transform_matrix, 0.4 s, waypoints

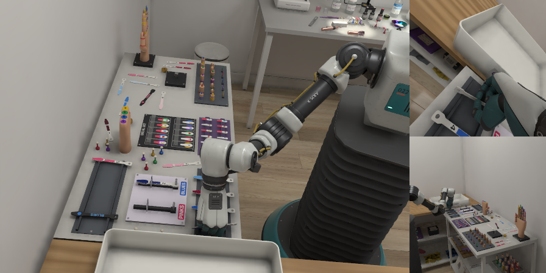R 583 -400 11, -18 -9 -98, 88 43 -21, 0, tips 18 38 105, 19 53 107, 7 45 64, -10 42 57, -22 41 52. Base. Camera 1242 -270 854, -75 -22 -63, -36 93 11
matrix: -0.445 0.876 -0.184 0.583 0.896 0.435 -0.095 -0.400 -0.003 -0.207 -0.978 0.011; gripper: 0.000; thumb: 0.018 0.038 0.105; index: 0.019 0.053 0.107; middle: 0.007 0.045 0.064; ring: -0.010 0.042 0.057; little: -0.022 0.041 0.052
base: 0.000 0.000 0.000

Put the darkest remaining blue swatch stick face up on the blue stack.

thumb: 0.019 0.045 0.102; index: 0.020 0.046 0.104; middle: 0.007 0.045 0.066; ring: -0.010 0.042 0.058; little: -0.021 0.040 0.053
